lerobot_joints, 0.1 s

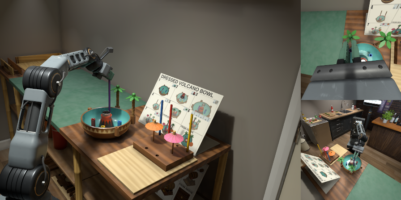R joints -19 22 73 -33 41 -137, 669 139 281, 79 -11 -61, -13 -99 0, 9. Torso joints 406. Base. Camera -345 -635 668, 82 43 -37, 49 -87 6
{"j1.pos": -19.1, "j2.pos": 21.8, "j3.pos": 72.9, "j4.pos": -33.4, "j5.pos": 40.9, "j6.pos": -136.5, "grip.pos": 9, "t1.pos": 405.9, "forward.pos": 0.0, "left.pos": 0.0, "turn_left.pos": 0.0}

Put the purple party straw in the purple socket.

{"j1.pos": -19.0, "j2.pos": 21.7, "j3.pos": 74.1, "j4.pos": -33.5, "j5.pos": 40.1, "j6.pos": -136.0, "grip.pos": 7, "t1.pos": 405.9, "forward.pos": 0.2, "left.pos": 0.0, "turn_left.pos": 0.0}
